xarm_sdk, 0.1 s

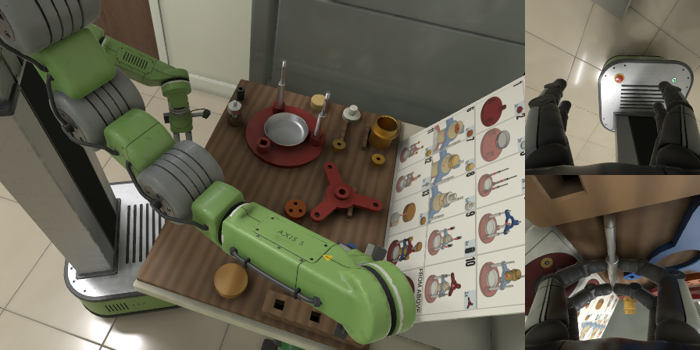R 521 -469 883, 34 45 -83, -80 61 0, 11, tips 18 -13 131, 18 14 130, -18 8 128, -18 -8 129. L 208 160 526, 0 0 -100, 0 -100 0, 126, tips 18 74 147, 18 -74 147, -18 -74 147, -18 74 147. Base. Camera 265 -697 1526, 14 57 -81, 98 -16 6
right.set_servo_cartesian([520.6, -469.2, 883.0, 179.8, 33.9, -127.4])
right.set_gripper_position(72)
right.move_thumb(18.4, -13.1, 130.6)
right.move_index(18.4, 13.7, 130.4)
right.move_middle(-18.4, 8.5, 128.3)
right.move_ring(-18.4, -8.5, 128.6)
left.set_servo_cartesian([207.8, 160.2, 526.1, -180.0, 0.1, 0.0])
left.set_gripper_position(850)
left.move_thumb(18.4, 74.0, 146.6)
left.move_index(18.4, -74.1, 146.5)
left.move_middle(-18.4, -74.0, 146.6)
left.move_ring(-18.4, 74.1, 146.5)
base.move(0.0, 0.0, 0.0)

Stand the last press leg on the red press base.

right.set_servo_cartesian([521.6, -467.9, 887.3, 179.8, 34.0, -127.4])
right.set_gripper_position(0)
right.move_thumb(18.4, -9.9, 129.3)
right.move_index(18.4, 9.2, 128.4)
right.move_middle(-18.4, 8.1, 128.1)
right.move_ring(-18.4, -8.8, 128.7)
left.set_servo_cartesian([207.8, 160.2, 526.2, -180.0, 0.1, 0.0])
